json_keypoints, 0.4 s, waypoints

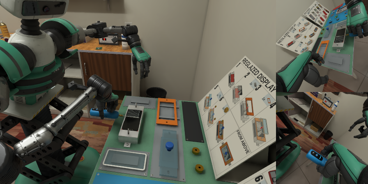R 362 -58 38, -9 0 -100, -3 100 0, 26, tips 16 26 123, 23 68 125, 6 68 125, -10 33 88, -21 39 94. L 482 184 122, 1 -1 -100, -70 71 -1, 42, tips 15 -18 124, 24 -75 125, 6 -76 125, -10 -40 66, -21 -39 60. Base. Camera 595 -656 513, -12 85 -51, 99 15 1
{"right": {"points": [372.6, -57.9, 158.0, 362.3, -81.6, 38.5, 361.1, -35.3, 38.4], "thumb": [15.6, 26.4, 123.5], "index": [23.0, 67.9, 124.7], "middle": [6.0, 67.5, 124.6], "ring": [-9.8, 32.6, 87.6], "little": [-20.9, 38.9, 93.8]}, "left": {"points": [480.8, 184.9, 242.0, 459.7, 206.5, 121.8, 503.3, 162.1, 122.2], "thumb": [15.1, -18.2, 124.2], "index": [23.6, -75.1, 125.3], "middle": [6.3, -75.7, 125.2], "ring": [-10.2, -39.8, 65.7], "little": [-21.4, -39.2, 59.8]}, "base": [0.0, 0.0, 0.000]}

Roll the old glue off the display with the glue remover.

{"right": {"points": [373.5, -56.2, 157.5, 362.0, -72.4, 38.1, 361.1, -41.1, 38.1], "thumb": [16.0, 52.1, 113.7], "index": [22.2, 55.5, 121.4], "middle": [5.9, 56.1, 120.5], "ring": [-10.1, 35.5, 92.2], "little": [-19.7, 39.0, 93.6]}, "left": {"points": [481.0, 185.0, 241.9, 459.7, 206.8, 121.7, 503.6, 162.0, 122.1], "thumb": [15.1, -18.9, 124.1], "middle": [6.3, -75.8, 125.1], "ring": [-10.2, -39.8, 65.6], "little": [-20.5, -38.5, 59.4]}, "base": [0.0, -0.1, 0.000]}
